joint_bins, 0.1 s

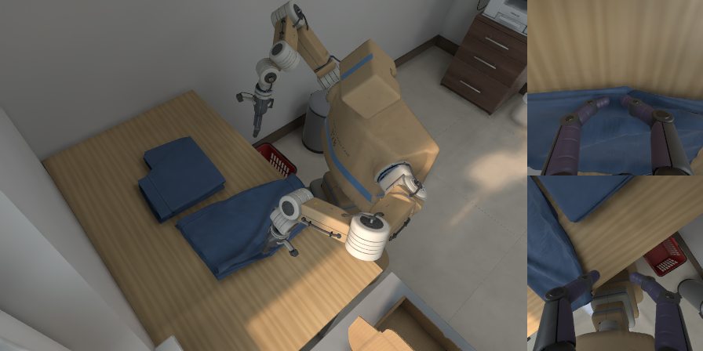R joints 150 21 -110 108 -71 39 -75, 384 -162 181, 16 6 -99, -30 -95 -11, 44, tips 0 -31 146, 0 30 147. L joints 124 33 -117 102 -66 21 1, 437 235 23, 5 -13 -99, 92 38 0, 16, tips 0 16 146, 0 -16 146. Torso joints 318. Base. Camera 674 733 1157, -21 -56 -80, -95 29 4

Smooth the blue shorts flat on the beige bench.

128 128 128 128 128 128 128 90 128 128 128 128 128 128 131 128 129 126 125 133 126 54 128 129 128 128 128 128 128 128 128 128
